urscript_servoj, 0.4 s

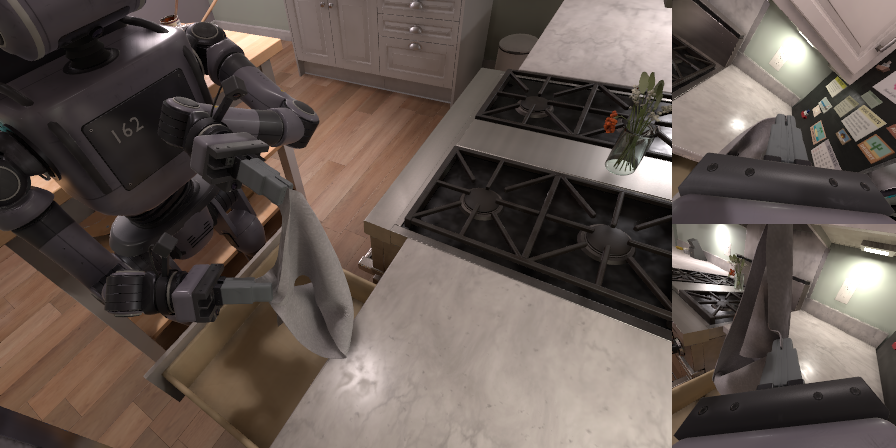R joints 11 -2 2 121 -138 60 -61, 522 -136 1061, 82 57 -12, 55 -69 47, 2. L joints 67 -6 -59 100 -11 -92 -95, 538 -61 1213, 98 -12 -17, -2 -87 49, 2. Torso joints 419. Camera 833 -293 1537, -45 50 -74, 83 55 -13
servoj([0.1843, -0.0378, 0.0336, 2.1124, -2.4025, 1.0430, -1.0577]) # right
rq_move(249) # right
servoj([1.1672, -0.0965, -1.0309, 1.7406, -0.1859, -1.5993, -1.6534]) # left
rq_move(250) # left
set_torso([0.419])

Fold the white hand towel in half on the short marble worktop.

servoj([0.1335, -0.0515, 0.0070, 2.1420, -2.3839, 0.9950, -0.7857]) # right
rq_move(254) # right
servoj([1.2939, -0.1616, -1.1126, 1.6504, -0.1414, -1.6304, -1.8414]) # left
rq_move(254) # left
